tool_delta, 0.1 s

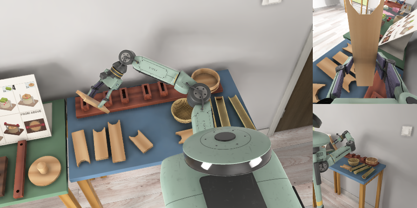R -332 1140 927, -64 60 -48, -67 -13 73, 61. Base. Camera 1341, -4 79 61, 100 5 0

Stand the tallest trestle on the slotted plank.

R496563501476523521490 B500500500
